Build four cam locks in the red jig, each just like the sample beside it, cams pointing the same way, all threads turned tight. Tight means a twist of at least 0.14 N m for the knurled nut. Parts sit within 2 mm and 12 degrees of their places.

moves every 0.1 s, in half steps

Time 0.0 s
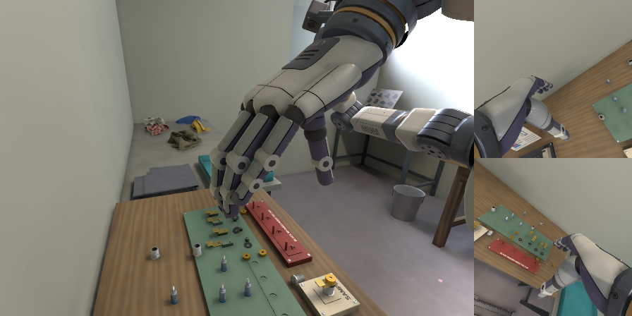C520 R542530423500600500406500466096t515488623i521606624m504606625r487607622l472604602e604540475 L511526307500600500594500534096t515512623i521394624m504394625r487393622l472396602e593499259

hold
B500497500
B500488500
B500476500
B500464500
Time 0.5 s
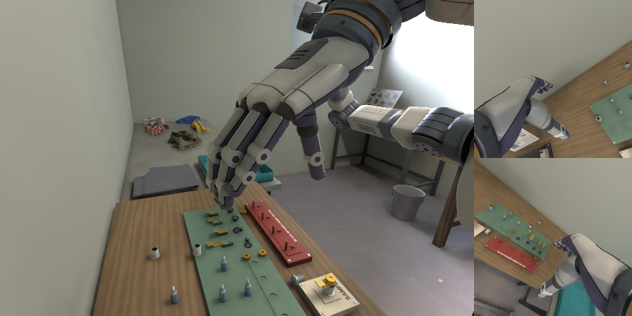C520 R540530428500600500406500466096t515488623i521606624m504606625r487607622l472604602e602540479 L509526312500600501594500534096t515512623i521394624m504394625r487393622l472396602e592499264

B500454500
B500445500
B499439500
B499436500
B500434500
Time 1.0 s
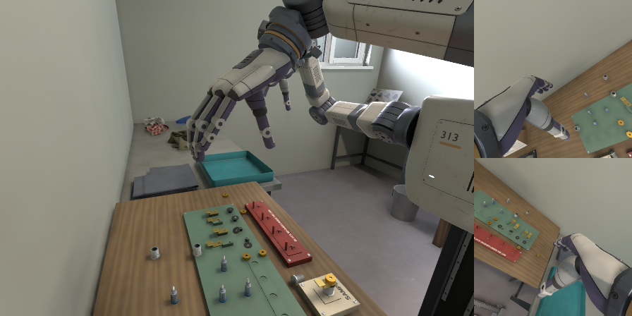C520 R529530459500600500406500466096t515488623i521606624m504606625r487607622l472604602e592540507 L499526342500600500594500534096t515512623i521394624m504394625r487393622l472396602e582499292

B500434500
B500438500
B500444500
B500451500
B500460500
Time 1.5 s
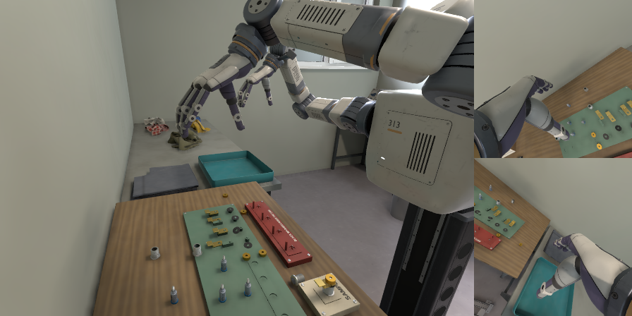C520 R519530488500600499406500466096t515488623i521606624m504606625r487607622l472604602e581540537 L488526372500600500594500534096t515512623i521394624m504394625r487393622l472396602e571499322

B500471500
B500483500
hold
hold
B500500500
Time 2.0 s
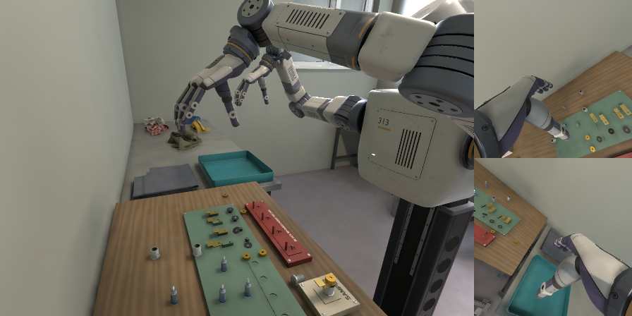C520 R517530493500600500406500466096t515488623i521606624m504606625r487607622l472604602e579540545 L486526377500600500594500534096t515512623i521394624m504394625r487393622l472396602e568499330

E512501
E539502
E570503
E592504
E593504
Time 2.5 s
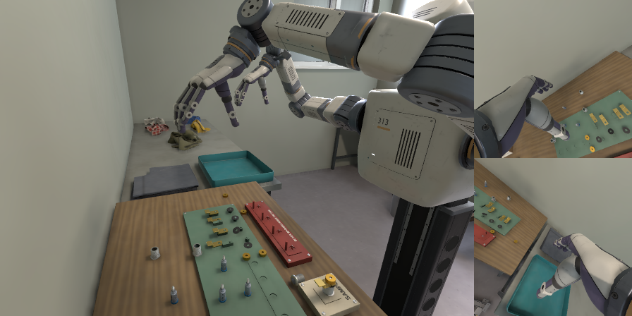C520 R517530494500600500406500466096t515488623i521606624m504606625r487607622l472604602e578540545 L486526377500600500594500534096t515512623i521394624m504394625r487393622l472396602e568499330

E572503
hold
hold
hold
hold
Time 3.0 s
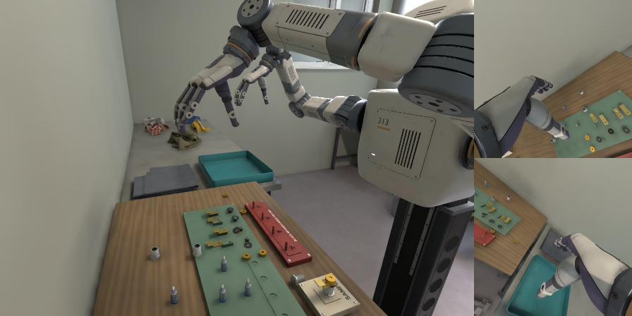C520 R517530494500600500406500466096t515488623i521606624m504606625r487607622l472604602e578540545 L486526377500600500594500534096t515512623i521394624m504394625r487393622l472396602e568499330

hold
hold
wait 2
Li501500500r500508501l500501501
Li502500500m501500500r500538496l502520507
Lm502500500r502563471l505552498
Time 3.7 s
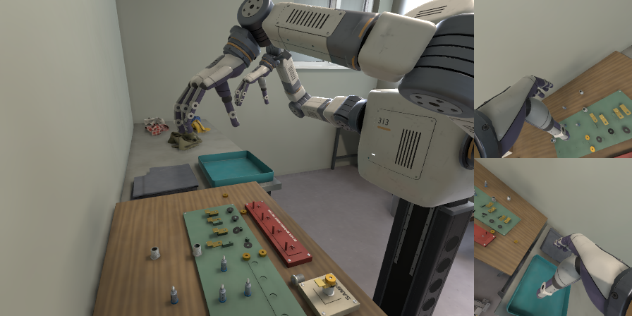C520 R517530494500600500406500466096t515488623i521606624m504606625r487607622l472604602e578540545 L486526377500600500594500534096t515512623i522395624m505394625r487419621l473408608e568499330

Li502500500r502553450l507562471
Lr502526452l505541452
Lr501505473l502514462
Ll500500483
hold
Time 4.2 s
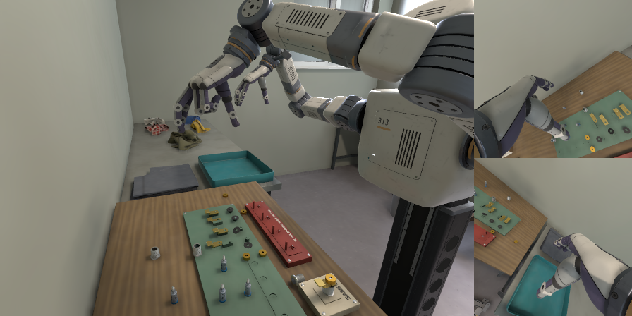C520 R517530494500600500406500466096t515488623i521606624m504606625r487607622l472604602e578540545 L486526377500600500594500534096t515512623i524395624m506394625r490460567l478462561e568499330

Lr500500498l500499497
L500502506504500499500l501500498
L498506514509502498500l501500499
L498512522517502498500e499506496
L499516533524502496500e499506496
L501518542533502494500e498510493
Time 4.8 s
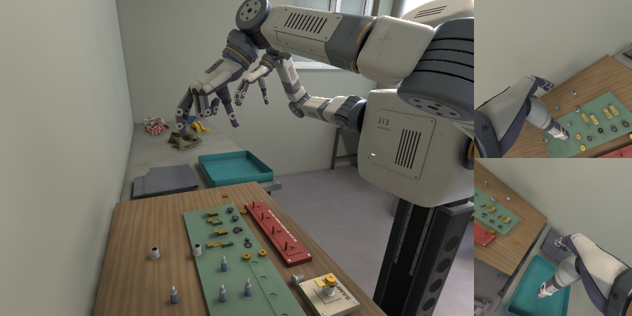C520 R517530494500600500406500466096t515488623i521606624m504606625r487607622l472604602e578540545 L486528382501599511594495533096t515512623i524395624m506394625r490460566l479461560e568500330

L502516552539504492500e496516493
L502514561548502492500e494520490
L504510569557500489500e495522488
L506502576564498487500e493526488
L505492578569496484500e492528490
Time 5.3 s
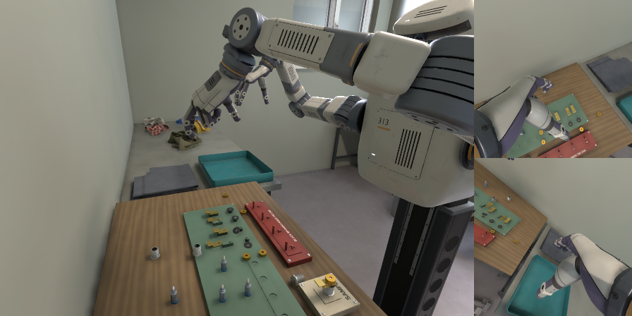C520 R517530494500600500406500466096t515488623i521606624m504606625r487607622l472604602e578540545 L487531399509585551593475525096t515512623i524395624m506394625r490460566l479461560e566505328

L503478578576492480500e492530490
L501464573584486475500e494534486
L495448563589482471500e494536484
L487438548595478464500e494540484
L474426528599476459500e496540484
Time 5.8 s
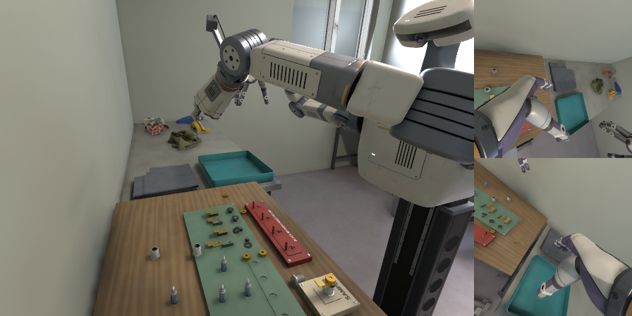C520 R517530494500600500406500466096t515488623i521606624m504606625r487607622l472604602e578540545 L486519418513527595582443505096t515512623i524395624m506394625r490460566l479461560e565513325

L461422506602472453500e496542484
L447422481601468449500e495542486
L434432453603464441500e496548484
L421448426605462436500e501548482
L411474401606460432500e498550485
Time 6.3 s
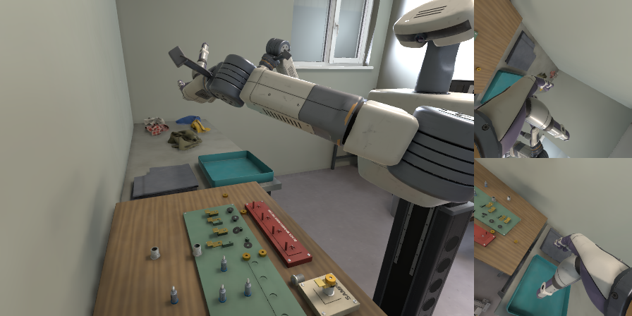C520 R517530494500600500406500466096t515488623i521606624m504606625r487607622l472604602e578540545 L471497411477444579553424462096t515512623i524395624m506394625r490460566l479461560e564524321

L405500387605458429500e496548491
L406516389600456430500
L421522412588456437500
L439530435575456446500
L455538446568456448500e487510525
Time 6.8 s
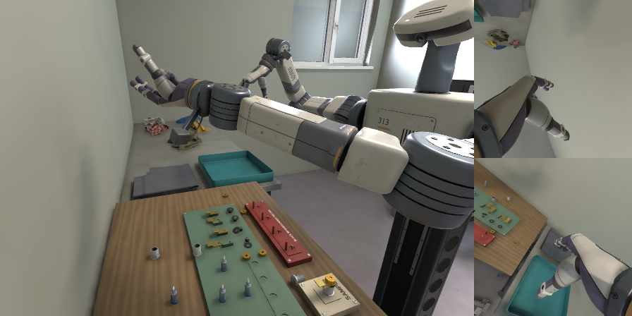C520 R517530494500600500406500466096t515488623i521606624m504606625r487607622l472604602e578540545 L448500384423436505538448423096t515512623i524395624m506394625r490460566l479461560e563531321

L466546449568456450500e488514528
L479550449568458450500e489506526
L490556452569458453500e489502526
L502562455567458452500
L512590447575456446500
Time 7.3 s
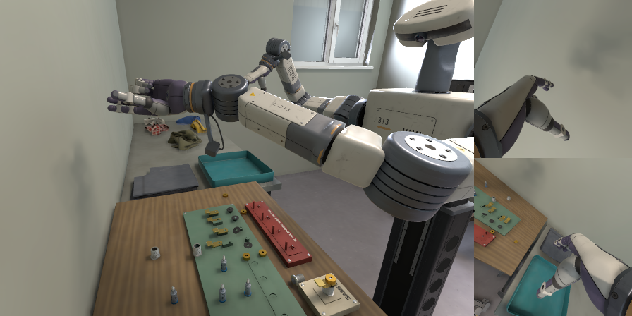C520 R517530494500600500406500466096t515488623i521606624m504606625r487607622l472604602e579540545 L443516369415488449552478418096t515512623i524395624m506394625r490460566l479461560e560533328

L518626426585456439500e498526501
L523654409594456439500e507540481
L529656409591460442500e512544470
L538644423586462445500e516546471
L544620446578466451500e516538473
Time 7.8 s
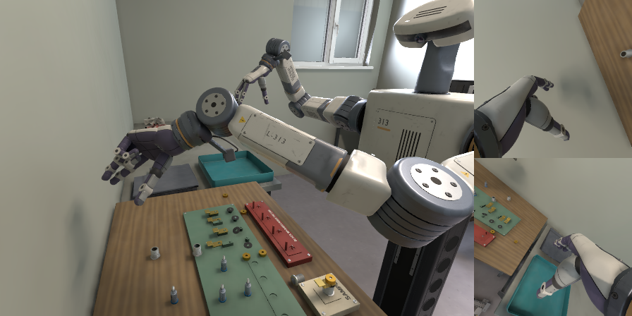C520 R516530494500600500406500466096t515488623i521606624m504606625r487607622l472604602e578540545 L451554349450568447575504434096t515512623i524395624m506394625r490460566l479461560e562543324

L548604461570468455500e515536475
L545586473561472461500e514532479
L544574477553474465500e514530479
L538556483543480470500
L532544488536484475500
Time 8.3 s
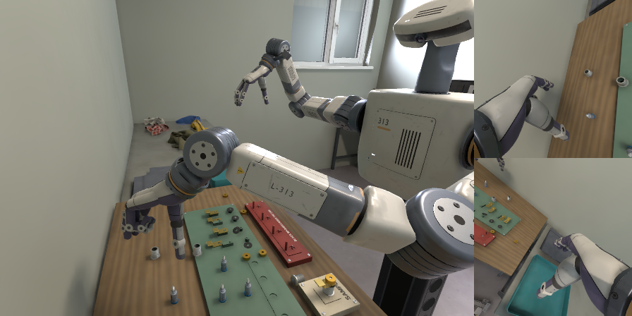C520 R517530494500600500406500466096t515488623i521606624m504606625r487607622l472604602e578540545 L463577343488598484590504457096t515512623i524395624m506394625r490460566l479461560e566551318

L526532495529486479500
L519522497521490485500
L511512497513494491500
L505506497505498495500
hold
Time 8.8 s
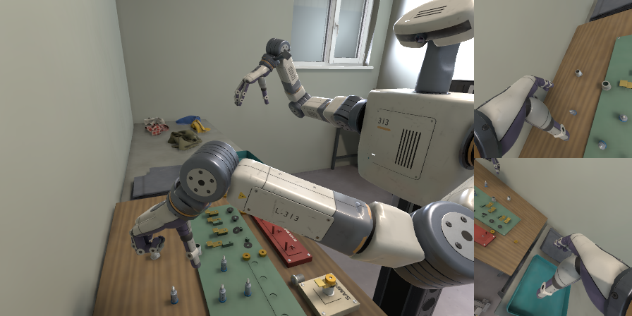C520 R517530494500600500406500466096t515488623i521606624m504606625r487607622l472604602e578540545 L468582343500600500594500465096t515512623i524395624m506394625r490460566l479461560e567554317

hold
hold
hold
L500510500499508502500t500492501i500511501m500508500
L502524501499516502500t500488501i500515501m500512500
L504546501499532502500t500487501i500513500m500512500
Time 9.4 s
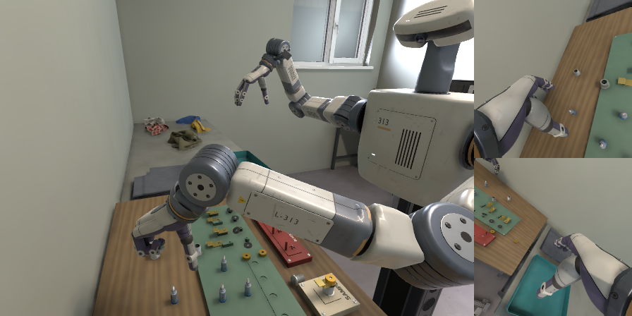C520 R517530494500600500406500466096t515488623i521606624m504606625r487607622l472604602e578540545 L468584343499600500592500460087t515505624i524405626m506401625r490460566l479461560e568555317

L504560501499542504500t500488500i500511500m500512500
L504570501499542504500t500487500i500512500m500512500
L502568501499532504500t500487500i500512500m500512500
L502566501499518502500t500488500i500512500m500512500
L500558500t500489500i500512500m500512500
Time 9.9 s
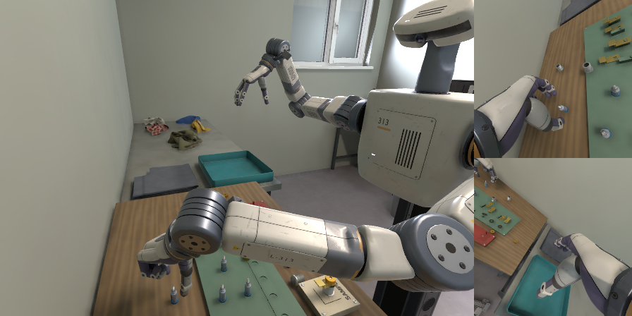C520 R517530494500600500406500466096t515488623i521606624m504606625r487607622l472604602e578540545 L469600343497600500576502435049t515486624i524423625m506420625r490460566l479461560e568561321

L500544500t500491500i500510500m500512500
L500528500t500491500m500507500
L500514500t500497500m500505500
Lt500497500m500503500
Lt500498499i500502499m500502499
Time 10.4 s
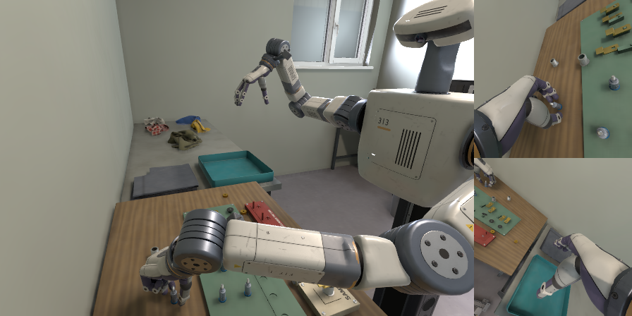C520 R517530494500600500406500466096t515488623i521606624m504606625r487607622l472604602e578540545 L469607343497600500576502435028t515476624i524433625m506432625r490460566l479461560e568564322

Lt501489497i499506498m500506498r500499498l500499498
Lt500496499i500502499m500502499r500499500l500499500
Lt501490498i499504500m500505499r500499498l500499498
Lt499505501i500496501m500498501r500500501l500500501
Lt500498500i500500501m500501500r500501500l500501500
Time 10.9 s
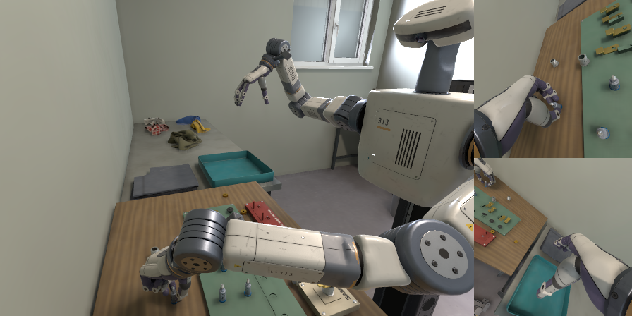C520 R517530494500600500406500466096t515488623i521606624m504606625r487607622l472604602e578540545 L469606343497600500576502435015t516467623i523437625m506437624r490459564l479460558e568564322

Lt499506502i501496501m500496501r500500502l500500501
L500500500501494498500t500499502i500503501m500503501r500500501l500500501
L500500500502480494500t500498501i500504500e503496490
L500500500502478494500t500495500i500506500
L500498500501486496500t500494500i500506500m500505500
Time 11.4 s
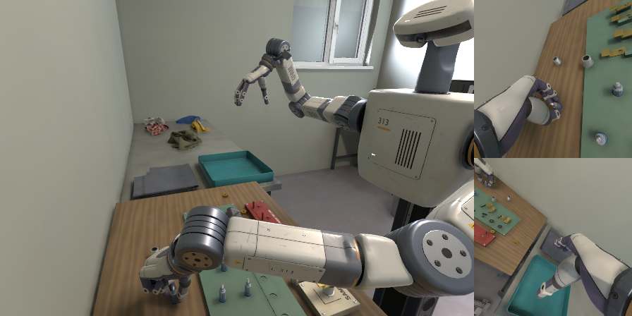C520 R517530494500600500406500466096t515488623i521606624m504606625r487607622l472604602e578540545 L469606343499600500582501443014t515468625i524439626m506438625r490460566l478461560e568563321

L500500500t500495500i500505500m500505500
Lt500495500i500506500m500505500
Lt500499500i500507500m500505500
Lt500497499i500502499m500501499
Lt500496498m500501498r500500498l501500498
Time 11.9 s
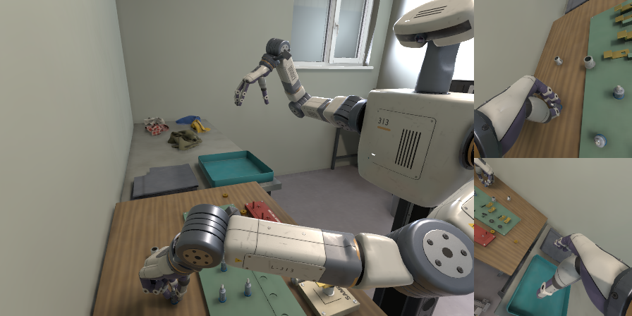C520 R517530494500600500406500466096t515488623i521606624m504606625r487607622l472604602e578540545 L469606343500600500583500445006t515465625i524446626m506443626r490460566l478461560e568563321

hold
L500494500t500496499r500500497l501500497
L500484500m500502500r500499498
L500464500
L502438501
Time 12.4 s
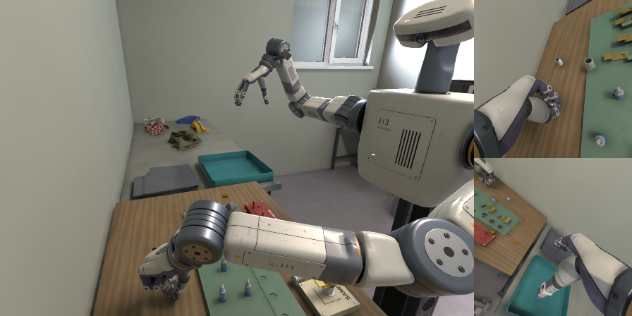C520 R517530494500600500406500466096t515488623i521606624m504606625r487607622l472604602e578540545 L469603343500600500583500445006t515464624i524444625m506442626r490459563l479461557e568562320

L520428510500506500500
L551436525500514500500
L580458541500522500500
L599480548500528500500
L606496552501532498500
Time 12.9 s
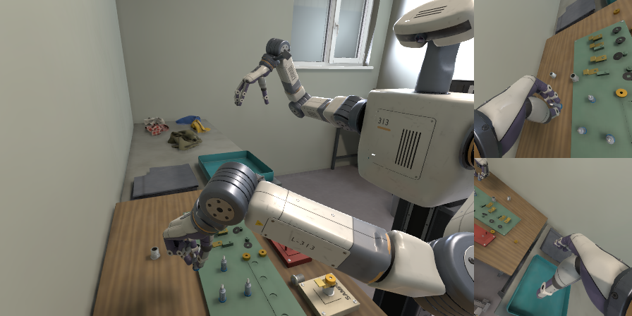C520 R517530494500600500406500466096t515488623i521606624m504606625r487607622l472604602e578540545 L483590350499600500575501434006t515464625i524444625m506442626r490459563l479461557e575564311

L606502552501534498500e544528460
L605502554501534498500
L605504554501534498500
L607502555501534498500
L605502554501532498500
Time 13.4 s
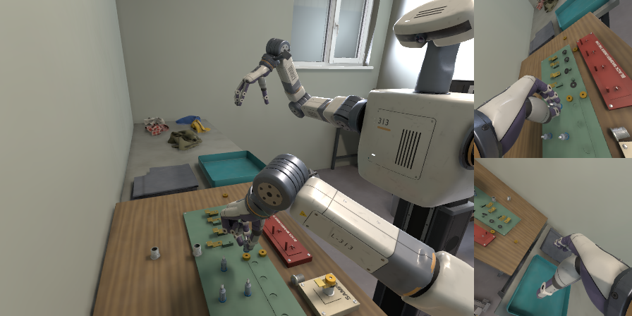C520 R517530494500600500406500466096t515488623i521606624m504606625r487607622l472604602e578540545 L509590364499600499553500415006t515464625i524444625m506442626r490459563l479461557e585571303

L605502554501530498500
L605502554501528498500
L598512550501522498500
L580528541
L553540527
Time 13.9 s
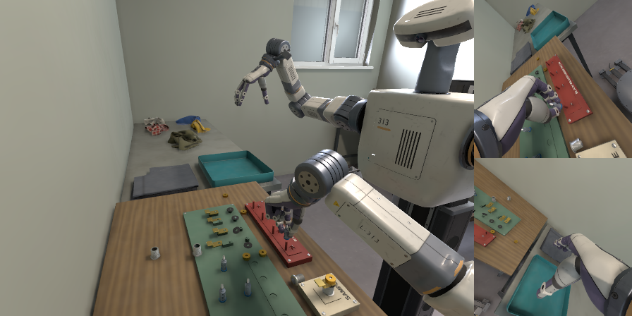C520 R517530494500600500406500466096t515488623i521606624m504606625r487607622l472604602e578540545 L534592376499600499536500407006t515464625i524444625m506442626r490459563l479461557e592576300

L525538513501502498500
L507528504
hold
hold
hold
hold
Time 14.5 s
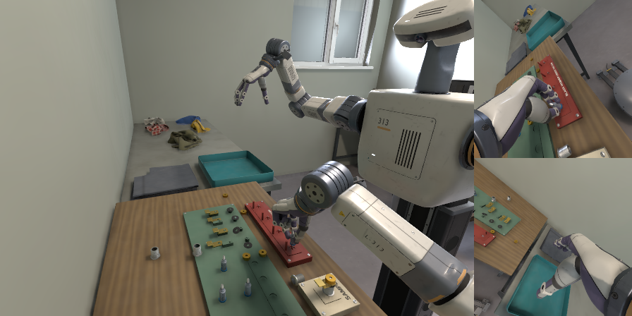C520 R517530494500600500406500466096t515488623i521606624m504606625r487607622l472604602e578540545 L537598378500600499535499406006t515464625i524444625m506442626r490459563l479461557e595579300

hold
L502504501497500510500
L504506501495502519500
L504508501496512515500
L502504501498518508500
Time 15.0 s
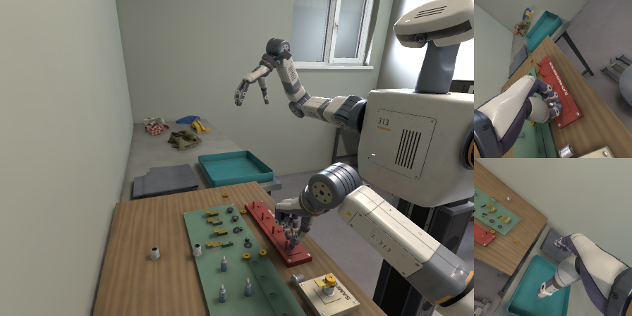C520 R517530494500600500406500466096t515488623i521606624m504606625r487607622l472604602e578540545 L537599378491600497530500405006t515464625i524444625m506442626r490459563l479461557e597580299

L498504499500492500500
L498504499500466500500
L502504501500490500500
L502502499500526500500t501497499m500503498
L500502500500510500500
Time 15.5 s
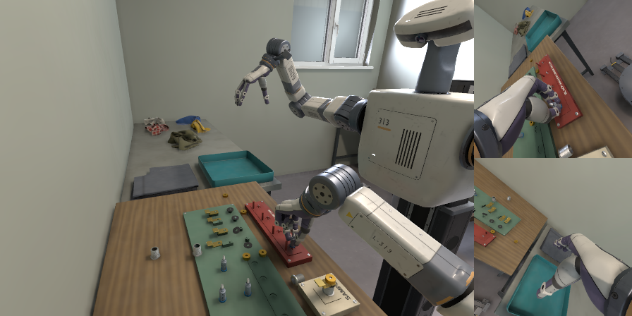C520 R517530494500600500406500466096t515488623i521606624m504606625r487607622l472604602e578540545 L537600378491600497530500405006t516464625i524444625m506443625r490459563l479461557e597580299

L498502501500472500500
L500502500500478500500
L500502500500506500500
L500502500500516500500
hold
